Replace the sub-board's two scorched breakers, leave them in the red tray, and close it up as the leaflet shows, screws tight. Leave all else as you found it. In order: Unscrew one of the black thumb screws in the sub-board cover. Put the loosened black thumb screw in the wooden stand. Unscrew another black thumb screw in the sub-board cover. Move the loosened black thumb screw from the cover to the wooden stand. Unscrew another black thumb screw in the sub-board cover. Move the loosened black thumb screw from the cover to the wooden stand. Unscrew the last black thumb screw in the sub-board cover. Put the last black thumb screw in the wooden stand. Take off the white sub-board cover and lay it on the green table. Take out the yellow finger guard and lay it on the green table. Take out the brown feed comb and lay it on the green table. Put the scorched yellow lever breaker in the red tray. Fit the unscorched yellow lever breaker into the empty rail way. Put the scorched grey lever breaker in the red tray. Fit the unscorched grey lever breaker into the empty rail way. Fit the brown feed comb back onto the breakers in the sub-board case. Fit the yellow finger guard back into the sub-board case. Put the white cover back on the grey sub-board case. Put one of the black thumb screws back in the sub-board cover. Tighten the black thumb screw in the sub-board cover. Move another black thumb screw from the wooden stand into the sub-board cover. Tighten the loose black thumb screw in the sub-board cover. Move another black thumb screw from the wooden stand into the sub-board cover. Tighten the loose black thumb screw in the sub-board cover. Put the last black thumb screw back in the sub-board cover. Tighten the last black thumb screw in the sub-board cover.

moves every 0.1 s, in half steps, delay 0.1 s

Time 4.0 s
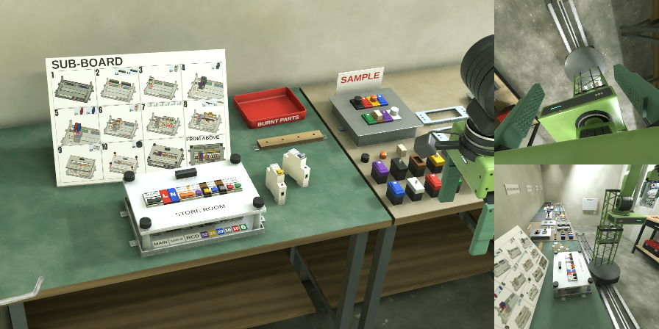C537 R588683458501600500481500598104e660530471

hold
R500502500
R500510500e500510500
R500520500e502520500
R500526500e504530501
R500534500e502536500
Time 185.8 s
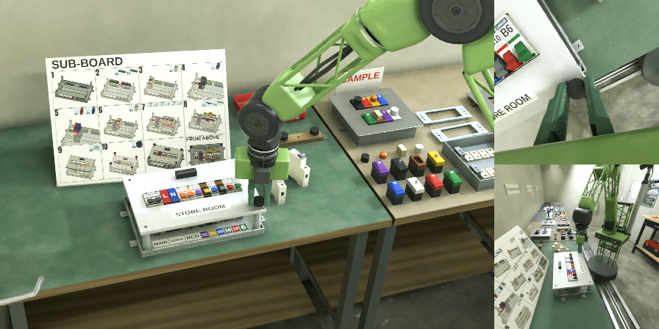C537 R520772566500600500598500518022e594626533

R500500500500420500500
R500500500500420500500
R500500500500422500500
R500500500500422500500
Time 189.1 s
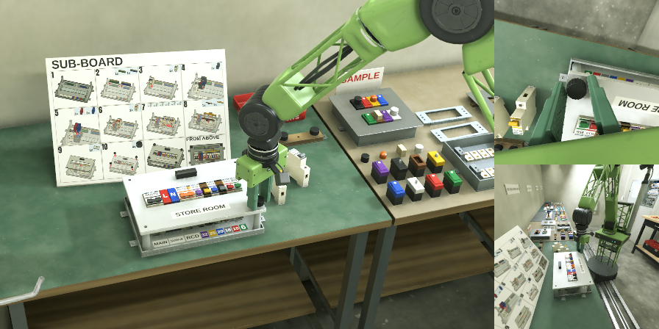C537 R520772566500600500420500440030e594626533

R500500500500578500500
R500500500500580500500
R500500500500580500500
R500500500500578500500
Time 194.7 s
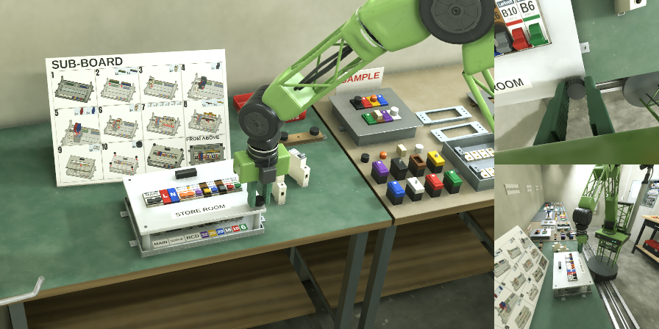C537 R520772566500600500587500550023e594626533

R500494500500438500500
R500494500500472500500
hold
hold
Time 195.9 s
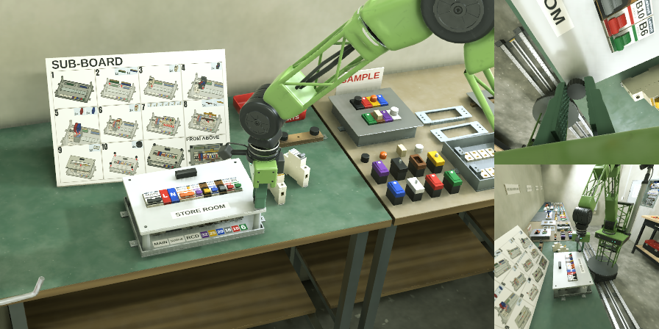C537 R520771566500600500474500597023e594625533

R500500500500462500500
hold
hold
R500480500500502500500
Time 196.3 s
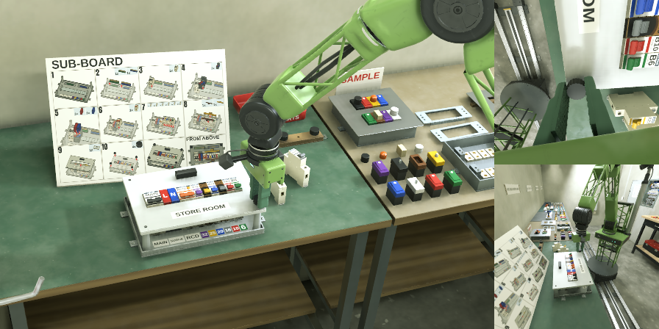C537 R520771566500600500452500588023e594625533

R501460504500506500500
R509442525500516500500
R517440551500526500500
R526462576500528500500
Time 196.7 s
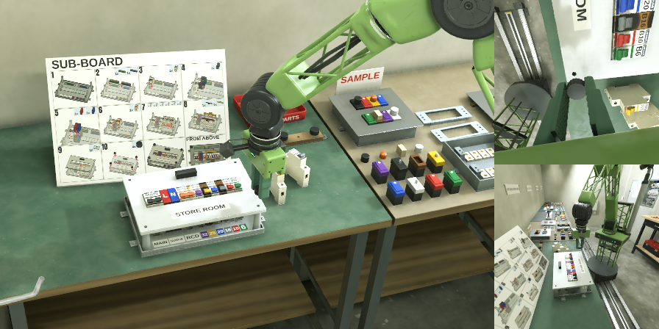C537 R521764568499600500457500590023e599622532

R531490591500524500500
R531510601500522498500
R533510600500522498500
R533510600502524500500
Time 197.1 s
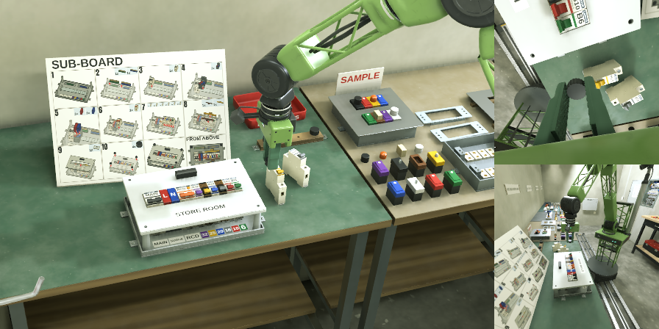C537 R527759588500600500475500597023e604622542

R533510602502524500500
R533512600500522500500
R533512600500522500500
R535510600502522500500
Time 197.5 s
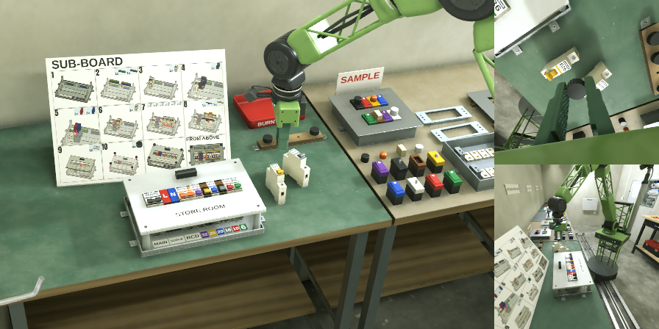C537 R535762613500600500495500600023e606628558

R533512600502522500500
R533512600500522500500
R531514599500524500500
R531524597502526500500
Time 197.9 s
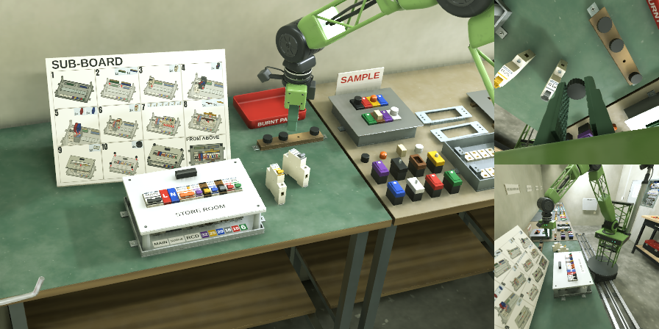C537 R542765635500600500512501599023e609633571

R529538589502526498500
R522564568500526498500
R515580544500524500500
R507572522502518500500
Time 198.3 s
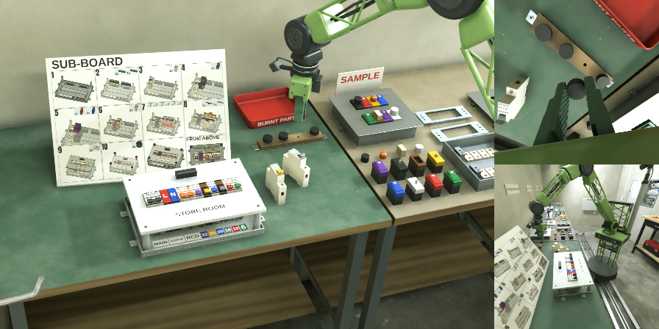C537 R548776652500600500532500595023e607643584

R503550505502510500500
R500526498
R500508500
hold
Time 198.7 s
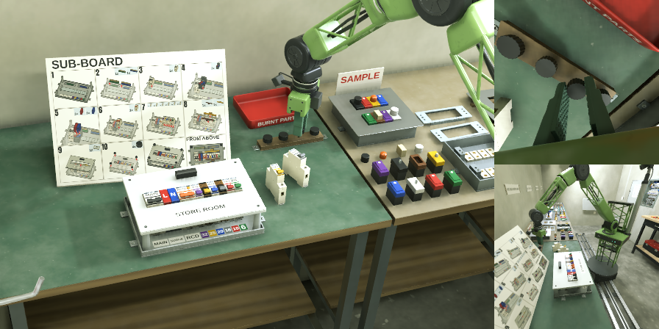C537 R549785654500600500538500592023e606647587

hold
hold
R500504500
R500508500
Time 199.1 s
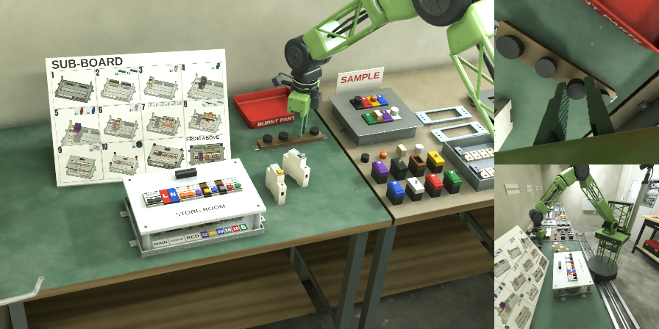C537 R549785654500600501538499592023e606647587

R500510500
R500508500
R500510500
R500510500
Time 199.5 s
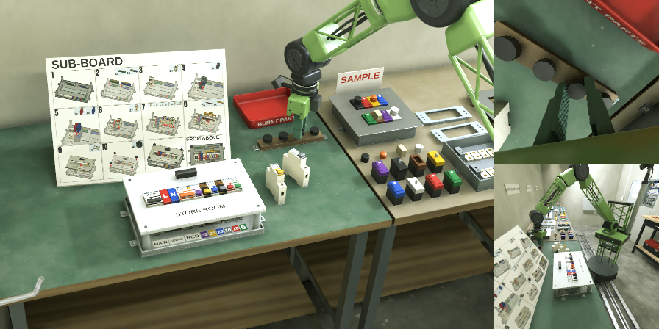C537 R548787654500600501538500592023e605647587

R500506500
hold
hold
R500502500500500500510
R500502500500500500509
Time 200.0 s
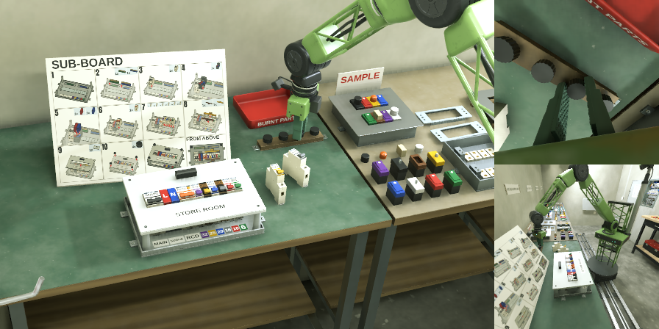C537 R548788654500600500538500592025e605648588

hold
hold
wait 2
R500476500
R498448500500498500500
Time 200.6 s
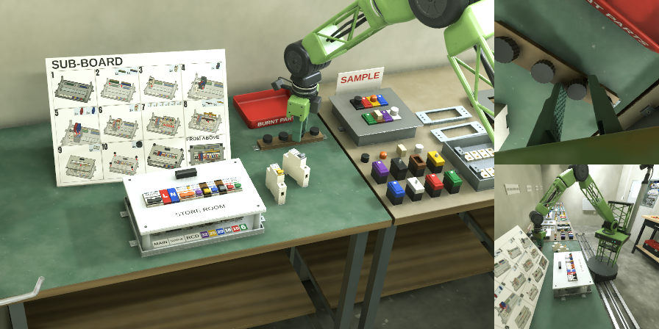C537 R548788654500600500538500592032e605648588

R494422492500490500500
R485412486500484500500
R470416471500480500500
R452428457500478500500
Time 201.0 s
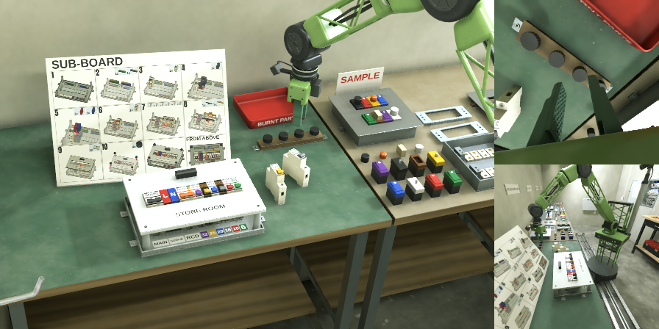C537 R547773652500600501532500595032e608641582

R439450445500480500500
R432468438500482500500
R429482435498482500500
R427486432498484500500
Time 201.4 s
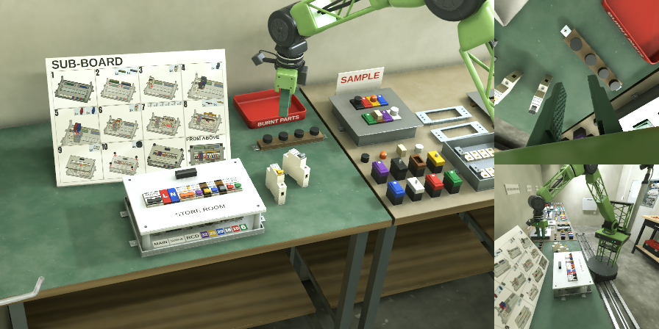C537 R532760639500600501515499599032e603636570

R427488432500484500500
R427490430500484500500
R427490432500484500500
R427490434500484502500
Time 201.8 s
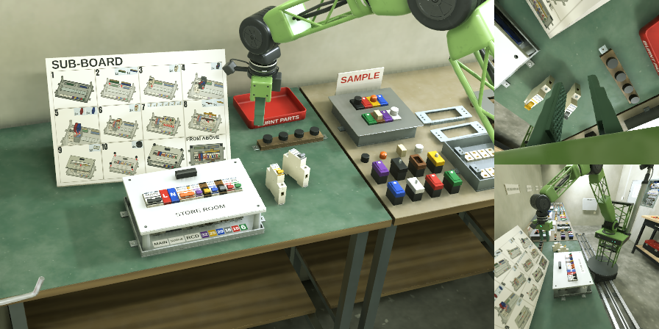C537 R516758624500600500503500600032e594637561

R427490432500484502500
R427490432500484500500
R425488432500484500500
R427490432500484500500
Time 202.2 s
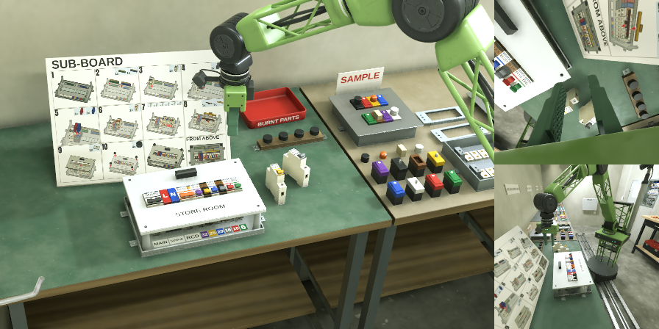C537 R500755608500600501490499599032e586639553

R429490433500482500500
R429498435500482502500
R437526443498482500500
R451552454498480500500
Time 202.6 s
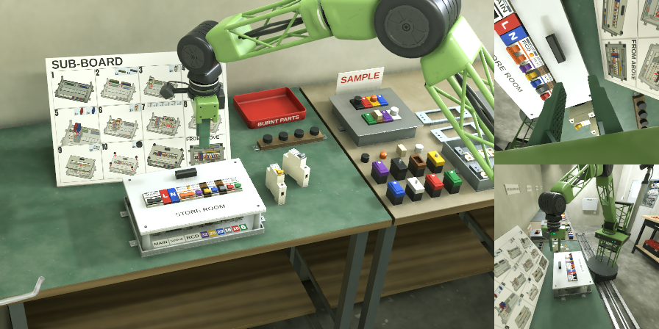C537 R486754595500600501478499598032e579642547

R471562475500484502500
R492550490500492502500
R498528500500496500500
hold
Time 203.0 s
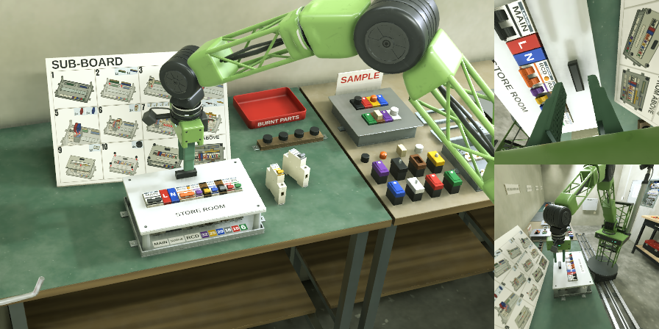C537 R479766589500600500467500594032e571649545

hold
hold
R502514500
R502526500500502500500
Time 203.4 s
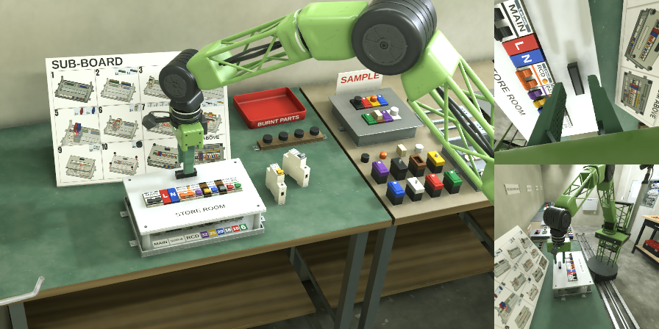C537 R479767589500600500467500594032e571649545

R500530500
R500524500
R500514500
hold
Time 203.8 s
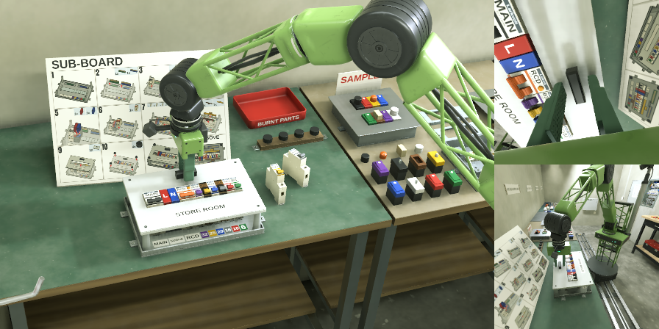C537 R479772589500600500468500595032e570651546

hold
R500500500500500500485
hold
hold
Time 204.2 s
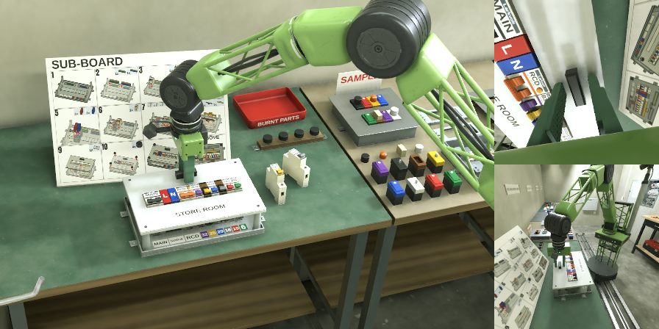C537 R479773589500600500468500595027e569651546

hold
R500500500500500500483
hold
hold
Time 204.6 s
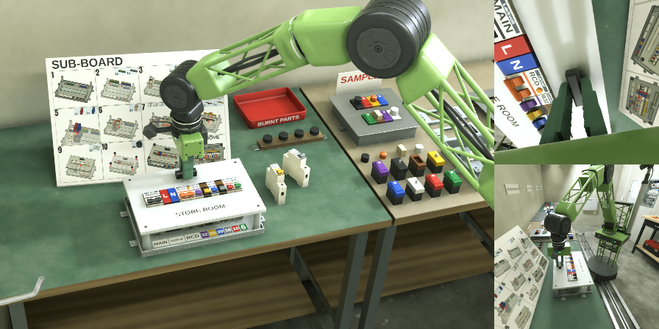C537 R479773589500600500468500595014e569651546

hold
hold
hold
R500486500
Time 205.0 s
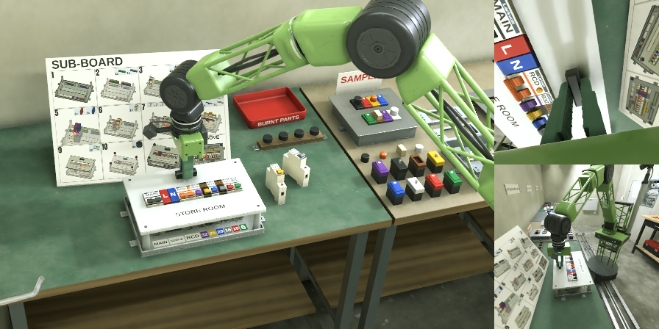C537 R479773589500600500468500595013e569651546

R500472500
R500462500500504500500
R498456500500512500500
R489434493500528500500
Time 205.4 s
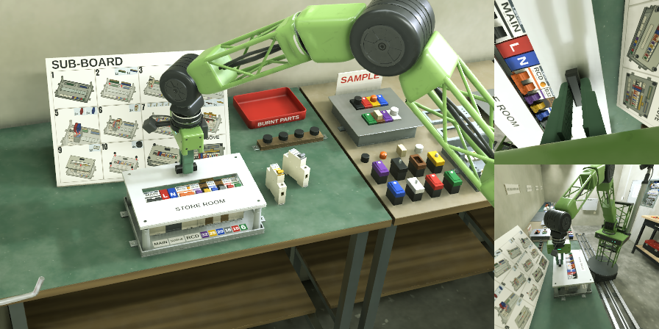C537 R479767589500600501470499595013e572648545

R474418486500546500500
R449432472498560500500
R423464460498564500500
R411498451500558500500
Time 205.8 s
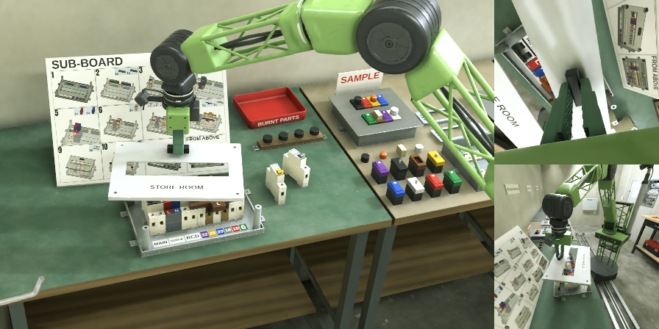C537 R471752585500600500508500600013e568650541

R409520451500550500500
R409530451500544502500
R409534451500544502500
R409532449500544502500
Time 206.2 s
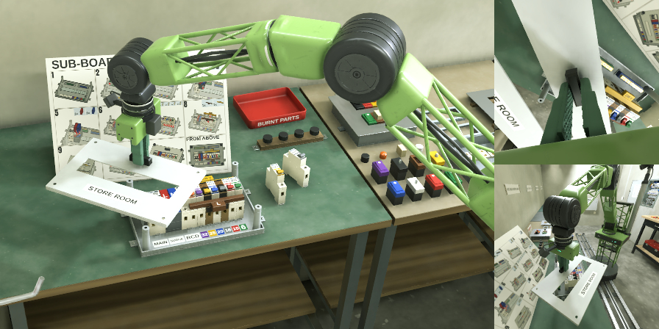C537 R450756573501600500545500589013e554665536

R410538453500544500500
R417550457500548500500
R425562459500550502500
R442578466500552502500
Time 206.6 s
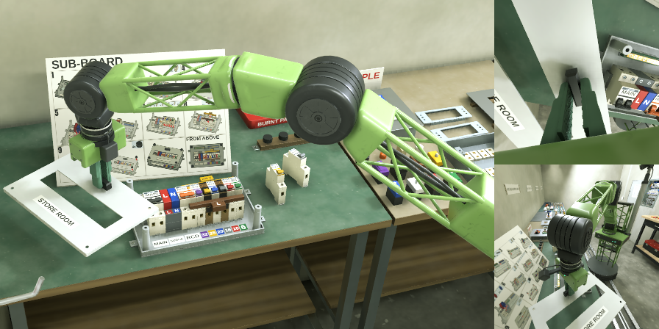C537 R431766563501600500574499567013e539686532

R458590478500550502500
R476584488500542502500
R489568493500532502500
R496544499500516502500
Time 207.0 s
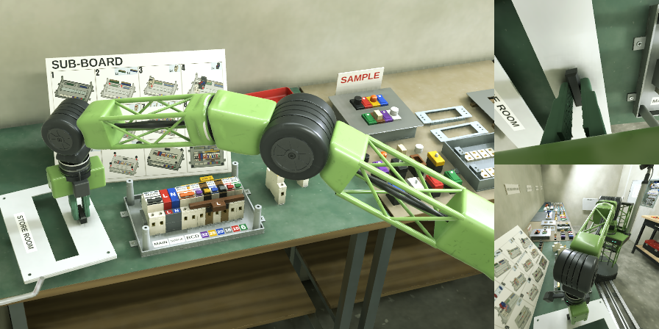C537 R423784559501600500593499537013e533699530

R500526500500504500500
R502510500
hold
hold
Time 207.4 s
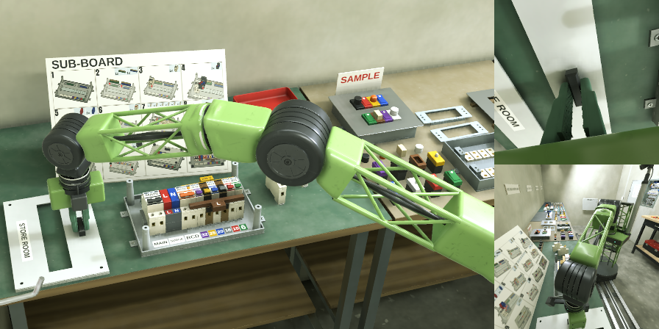C537 R423789559500600500595500533013e532700531

hold
R500502500500500500517
hold
hold
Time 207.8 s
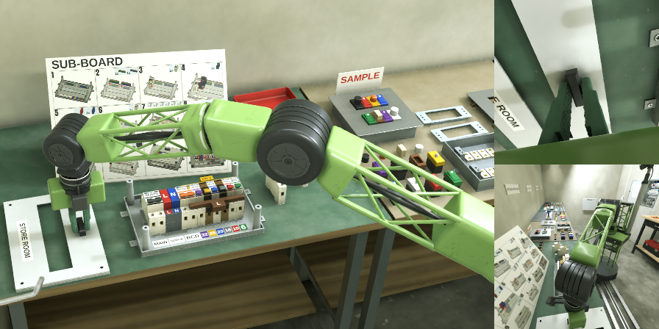C537 R423790559500600500595500533028e532700531

hold
hold
hold
R500476500
R502448500
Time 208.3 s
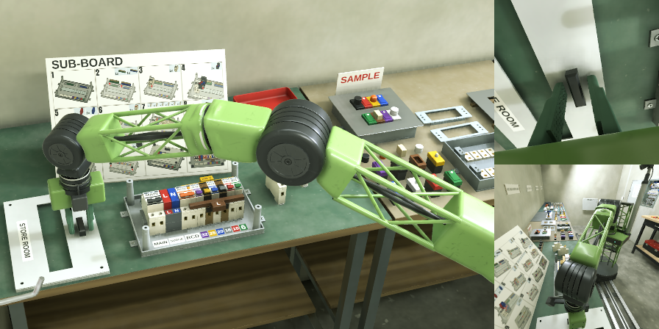C537 R423788559501600500595500533030e532700531

R507422504
R519412508500500500503
R539414519
R557426527
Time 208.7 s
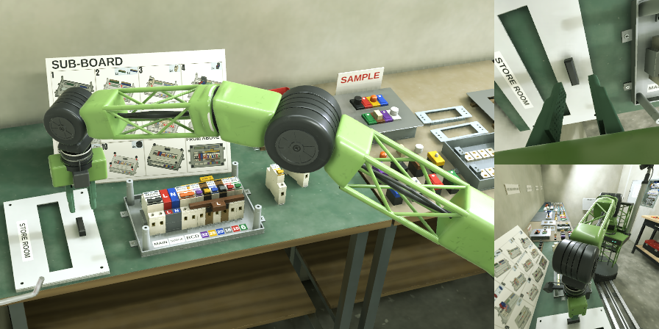C537 R428770561500600500595500533033e538688531

R574448535
R585466540
R591480543
R591488543500500500503
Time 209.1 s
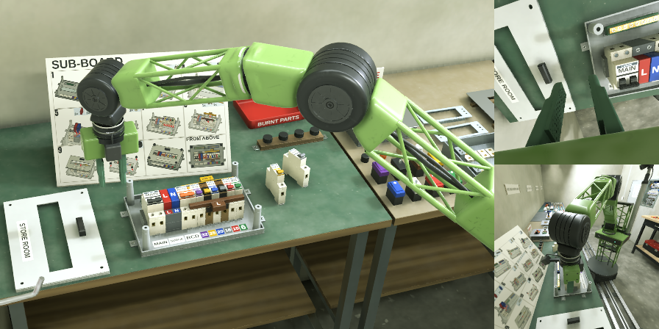C537 R446761569500600500594500533033e552667535

R592490545
R593490543
R591492543500500498500
R591490543
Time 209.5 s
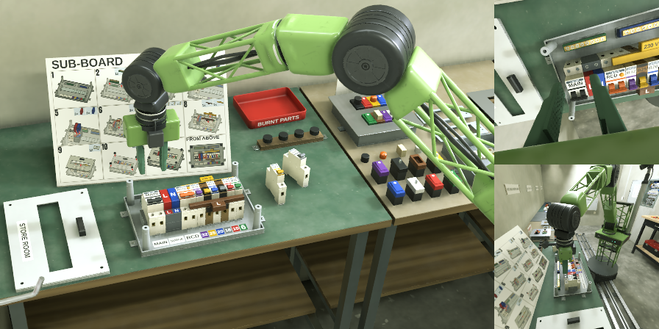C537 R466759579500600500595500533036e566652539

R592492545
R591500543
R580526536
R563552531
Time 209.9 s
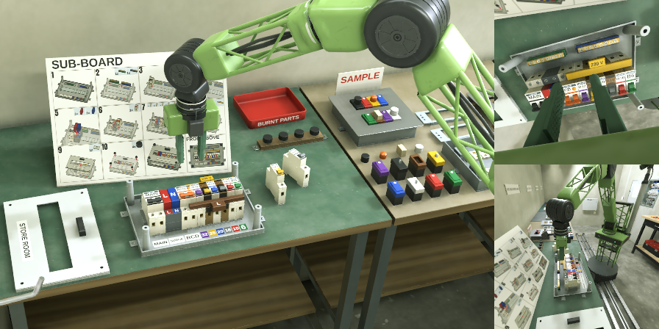C537 R486761588500600500595500533036e577643544

R533560518
R511552507
R502530500
R502510500
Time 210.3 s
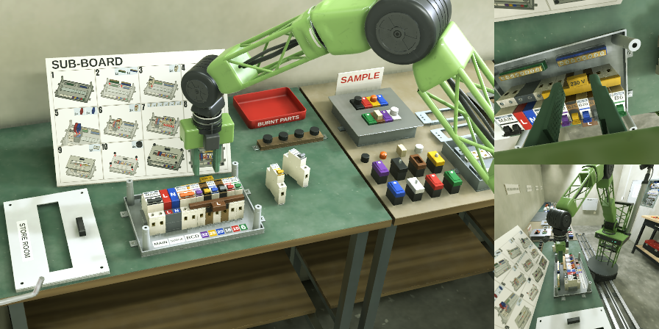C537 R490772591500600500594500533036e577645547

hold
hold
R500512500
R500522500
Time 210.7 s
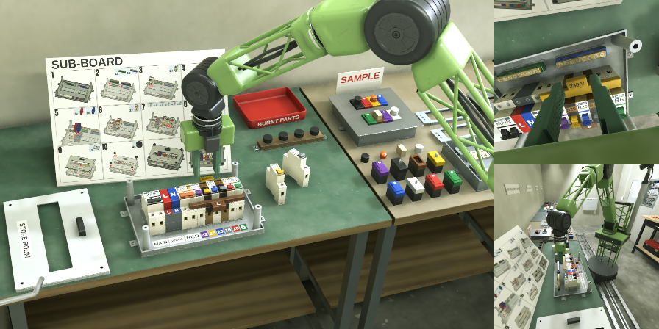C537 R491772591500600500595500533036e576645547

R498524500
R500518500500500500478
R500514500
R500514500
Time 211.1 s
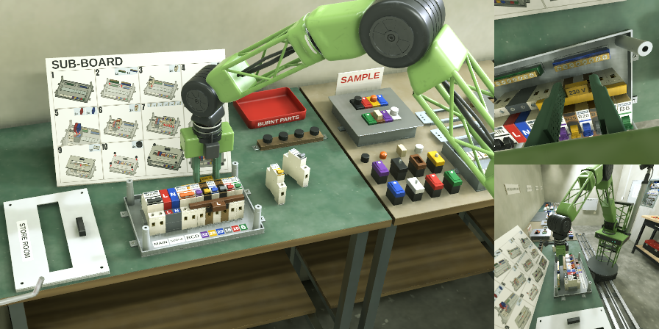C537 R490777591500600500595500533030e575647548

R500510500
hold
hold
hold
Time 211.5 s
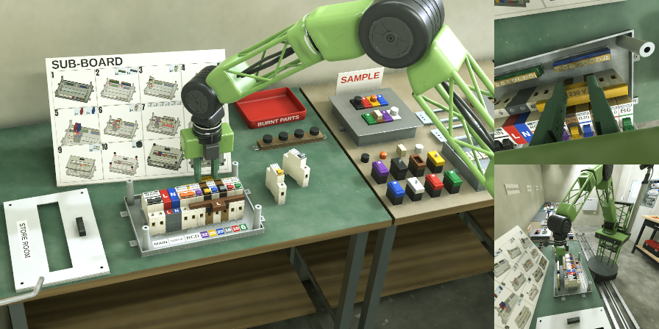C537 R490777591500600500594500533029e574647548

hold
R498508500499500506500
R498504500497500512500
R498502500495500511500
R498500500
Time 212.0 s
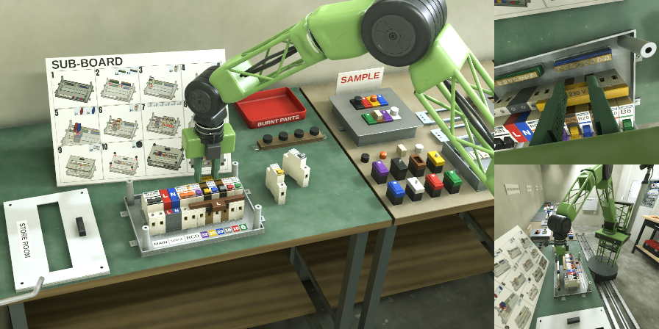C537 R490777591496600499594504533029e576646548

R498494500498500508500
R498488500
R498480500
R498482500500500498500
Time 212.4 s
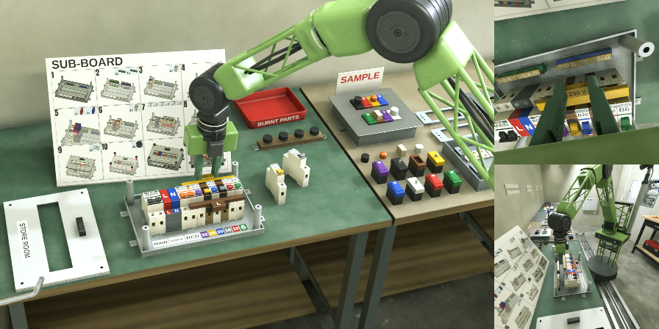C537 R490775591493600498594507533029e577645548

R500486500
hold
hold
hold
R506472499
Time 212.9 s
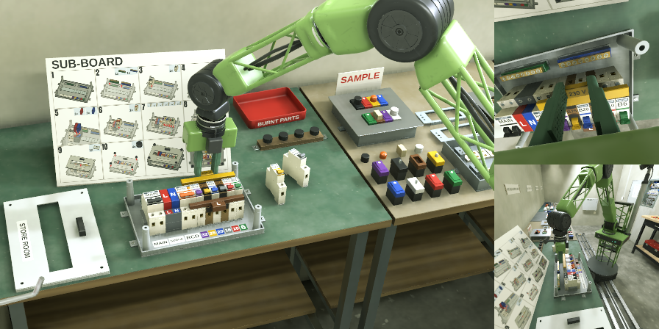C537 R490773591494600499594506533029e578644548

R516446502
R546440504
R576460507500500498500
R596480509
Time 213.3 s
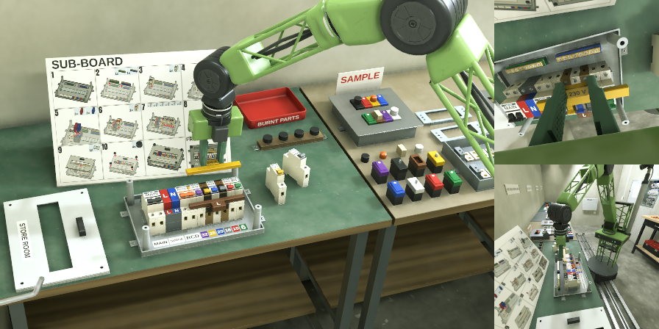C537 R497763591494600499594506533029e588635546

R603500509
R605512509
R605510509
R605508509
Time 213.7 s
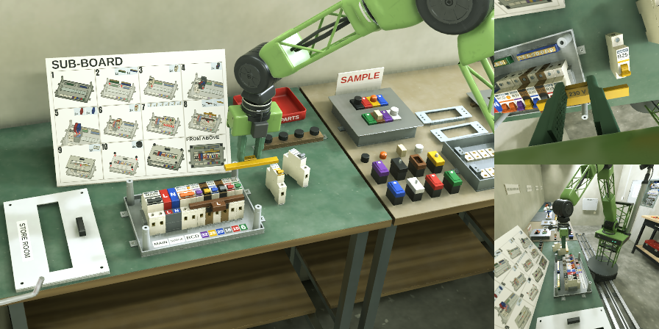C537 R520763594494600499594506533029e601626546

R604510511502500498500
R605510509
R603510509
R605510509
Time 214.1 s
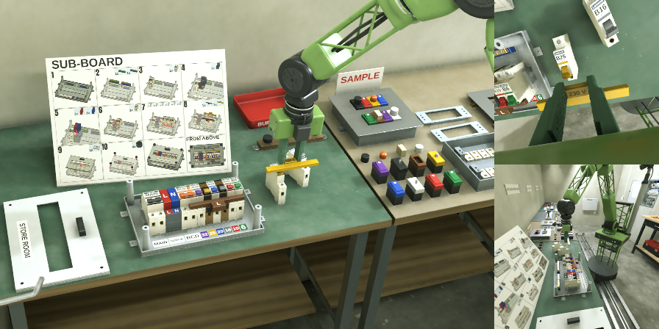C537 R540765595494600500594505533029e610621547

R603516509
R598528510
R590544510500500498500
R572566506
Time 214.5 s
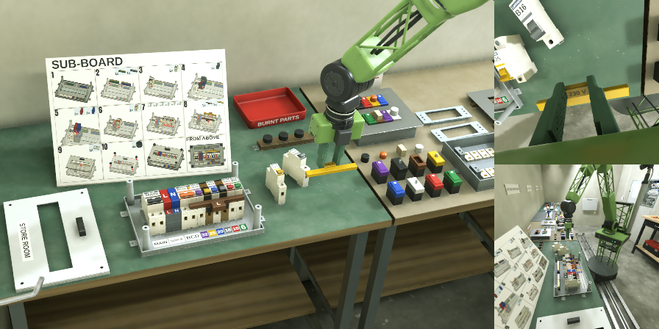C537 R565770598494600500594505533029e622616551

R551582503
R528580504
R512564501502500498500
R504544501
